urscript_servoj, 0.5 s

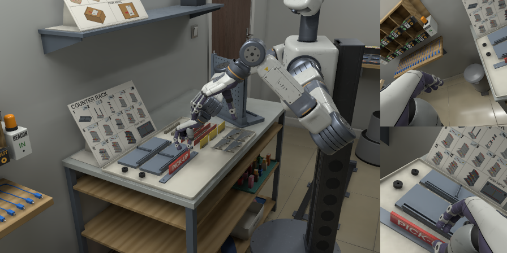R joints 73 -8 -97 78 34 -83 113, 535 185 86, 7 20 -98, 96 -27 1, 18, tips 15 30 124, 24 63 125, 7 63 125, -10 40 66, -22 39 59. L joints -35 73 79 111 88 -97 5, 363 532 383, 0 0 -100, -100 0 0, 96, tips 15 12 123, 21 -106 124, 4 -106 125, -13 -107 122, -28 -104 102. Torso joints 720. Base. Camera 252 1544 791, 17 -90 -40, -98 -17 -2
servoj([1.2711, -0.1451, -1.6901, 1.3592, 0.6005, -1.4494, 1.9705]) # right
rq_move(207) # right
set_thumb([0.015, 0.030, 0.124]) # right
set_index([0.024, 0.063, 0.125]) # right
set_middle([0.007, 0.063, 0.125]) # right
set_ring([-0.010, 0.040, 0.066]) # right
set_little([-0.022, 0.039, 0.059]) # right
servoj([-0.6171, 1.2828, 1.3768, 1.9448, 1.5272, -1.6973, 0.0908]) # left
rq_move(0) # left
set_thumb([0.015, 0.012, 0.123]) # left
set_index([0.021, -0.106, 0.124]) # left
set_middle([0.004, -0.106, 0.125]) # left
set_ring([-0.013, -0.107, 0.122]) # left
set_little([-0.028, -0.104, 0.102]) # left
set_torso([0.720])
set_base([0.000, 0.000, 0.0000])

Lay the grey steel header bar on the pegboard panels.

servoj([1.1716, -0.2027, -1.5978, 1.2462, 0.4916, -1.4466, 1.9540]) # right
set_little([-0.021, 0.039, 0.059]) # right
servoj([-0.6166, 1.2843, 1.3772, 1.9430, 1.5281, -1.6976, 0.0910]) # left
set_base([0.000, 0.000, -0.0002])
